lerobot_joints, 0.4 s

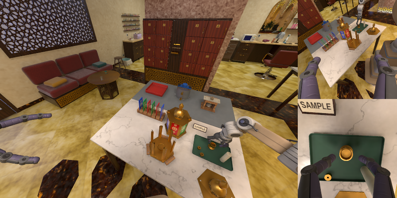R joints 27 51 -34 60 -59 -32 -165, 376 -536 73, 15 -11 -98, -58 -82 0, 55, tips 0 -36 146, 0 35 147. L joints 6 76 27 122 -75 36 144, 322 300 480, 28 -78 -56, -96 -21 -19, 126, tips 0 75 146, 0 -74 147. Torso joints 684. Base. Camera 99 -13 765, 77 -12 -63, -15 -99 0
{"right_j1.pos": 27.5, "right_j2.pos": 51.0, "right_j3.pos": -33.9, "right_j4.pos": 60.0, "right_j5.pos": -58.9, "right_j6.pos": -32.4, "right_j7.pos": -165.5, "right_grip.pos": 43, "right_thumb_x.pos": 0.0, "right_thumb_y.pos": -36.3, "right_thumb_z.pos": 146.0, "right_index_x.pos": 0.0, "right_index_y.pos": 35.1, "right_index_z.pos": 146.7, "left_j1.pos": 6.3, "left_j2.pos": 75.5, "left_j3.pos": 26.6, "left_j4.pos": 122.4, "left_j5.pos": -75.2, "left_j6.pos": 36.3, "left_j7.pos": 143.8, "left_grip.pos": 100, "left_thumb_x.pos": 0.0, "left_thumb_y.pos": 74.6, "left_thumb_z.pos": 146.0, "left_index_x.pos": 0.0, "left_index_y.pos": -74.1, "left_index_z.pos": 146.5, "t1.pos": 684.3, "forward.pos": 0.0, "left.pos": 0.0, "turn_left.pos": 0.0}

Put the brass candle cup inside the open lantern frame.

{"right_j1.pos": 32.2, "right_j2.pos": 49.2, "right_j3.pos": -44.1, "right_j4.pos": 52.5, "right_j5.pos": -53.4, "right_j6.pos": -26.5, "right_j7.pos": -166.0, "right_grip.pos": 34, "right_thumb_x.pos": 0.0, "right_thumb_y.pos": -32.1, "right_thumb_z.pos": 146.0, "right_index_x.pos": 0.0, "right_index_y.pos": 31.9, "right_index_z.pos": 146.8, "left_j1.pos": 6.2, "left_j2.pos": 75.4, "left_j3.pos": 26.6, "left_j4.pos": 122.4, "left_j5.pos": -75.2, "left_j6.pos": 36.2, "left_j7.pos": 143.7, "left_grip.pos": 100, "left_thumb_x.pos": 0.0, "left_thumb_y.pos": 74.6, "left_thumb_z.pos": 146.0, "left_index_x.pos": 0.0, "left_index_y.pos": -74.1, "left_index_z.pos": 146.5, "t1.pos": 684.8, "forward.pos": 0.1, "left.pos": 0.0, "turn_left.pos": 0.0}
